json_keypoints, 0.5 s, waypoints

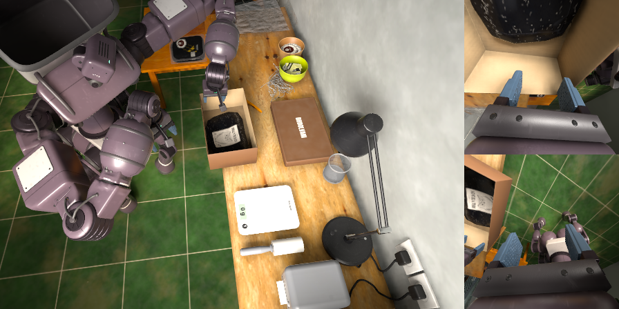R 563 6 247, 4 4 -100, -9 -99 -4, 77. L 503 332 119, -25 10 -96, -68 -72 10, 64. Camera 1105 -272 1047, -34 39 -86, 79 61 -3
{"right": {"points": [559.0, 1.8, 366.9, 568.0, 54.8, 249.2, 558.9, -41.9, 245.0]}, "left": {"points": [533.4, 320.0, 234.0, 474.6, 301.9, 122.8, 531.7, 362.6, 114.3]}}

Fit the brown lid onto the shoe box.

{"right": {"points": [638.9, 40.2, 331.5, 677.0, 95.0, 224.4, 645.9, 25.3, 206.3]}, "left": {"points": [621.9, 351.4, 281.1, 565.7, 326.4, 167.7, 631.4, 394.4, 159.8]}}
